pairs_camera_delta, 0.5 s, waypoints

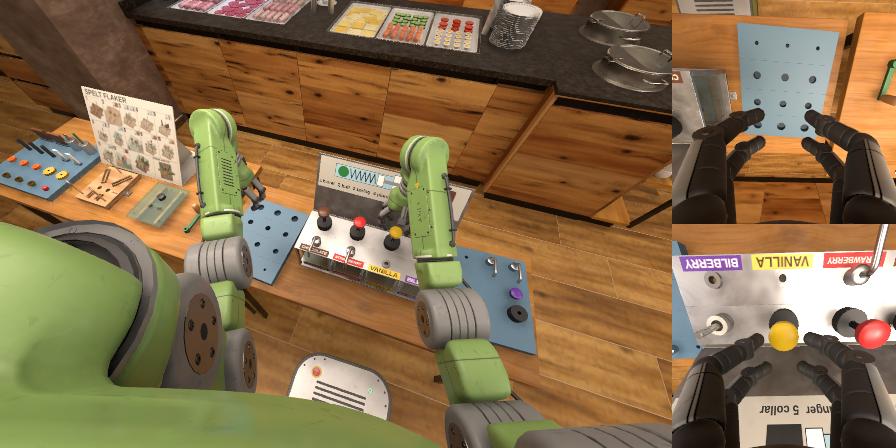R 178 1 728, 0 55 84, -95 -27 17, 43, tips 18 -29 147, 18 30 147, -18 23 145, -18 -23 145. L -268 -73 771, 0 54 84, -95 -27 18, 44, tips 18 30 146, 18 -30 147, -18 -30 147, -18 30 147. Base. Camera 836, 0 -55 -84

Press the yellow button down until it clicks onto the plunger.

R: position x=+0 y=-6 z=-10 rotation rx=-0.1 ry=+0.3 rz=+0.4 grip=+1 thumb thumb_x=+0 thumb_y=-1 thumb_z=+0 index index_x=+0 index_y=+0 index_z=-1 middle middle_x=+0 middle_y=+6 middle_z=+1 ring ring_x=+0 ring_y=-6 ring_z=+1 | L: position x=+0 y=+0 z=+0 rotation rx=+0.0 ry=-0.1 rz=+0.1 thumb thumb_x=+0 thumb_y=+0 thumb_z=+0 index index_x=+0 index_y=+0 index_z=+0 middle middle_x=+0 middle_y=+0 middle_z=+0 ring ring_x=+0 ring_y=+0 ring_z=+0 | base forward=+0 left=+0 turn_left=+0.0
